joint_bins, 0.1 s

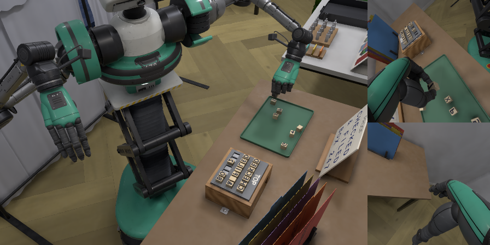R joints 24 70 23 139 80 -106 41, 351 -302 365, 0 0 -100, 100 0 0, 96, tips 15 -12 123, 21 106 124, 4 106 125, -13 107 122, -28 104 102. L joints 98 116 -103 116 118 -69 -72, 281 428 145, -5 2 -100, -44 89 4, 2, tips 15 -35 124, 16 -60 125, 7 -44 64, -10 -41 57, -22 -41 51. Torso joints 269. Base. Camera 983 -316 954, -64 31 -70, 48 88 -5

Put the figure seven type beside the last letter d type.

128 128 128 128 128 128 128 255 128 128 128 128 128 128 128 128 128 128 128 128 128 128 128 125 115 131 134 123 136 148 0 128 128 128 128 128 128 128 128 128 128 128 128 128 128 128 128 128 128 128
